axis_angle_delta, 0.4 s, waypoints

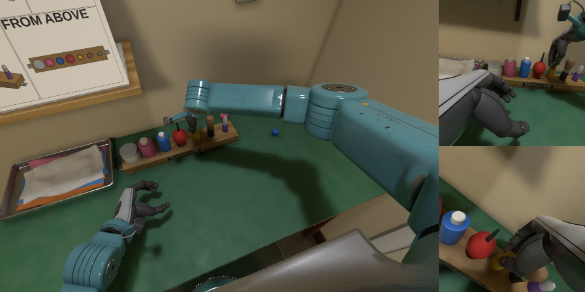R 607 -104 852, -3 1 -100, 100 -7 -3, 10, tips 18 32 124, 21 55 124, 5 59 124. L 408 50 834, 24 -70 -67, -95 -32 0, 52, tips 15 -14 124, 21 -81 126, 4 -80 125. Base. Head -20 53. Camera 134 -25 1365, 57 -21 -80, -34 -94 0

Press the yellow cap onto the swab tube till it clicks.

right position: -0.2 -0.1 -0.1; rotation: -0.22 0.97 -0.08 0.5; gripper: 0.0; thumb: 0.0 2.8 -1.1; index: -0.1 -1.1 -0.4; middle: 0.0 -1.7 -0.9
left position: 0.1 0.0 0.0; thumb: 0.0 0.0 0.0; index: 0.0 0.0 0.0; middle: 0.0 0.0 0.0
base: 0.0 0.0 0.0
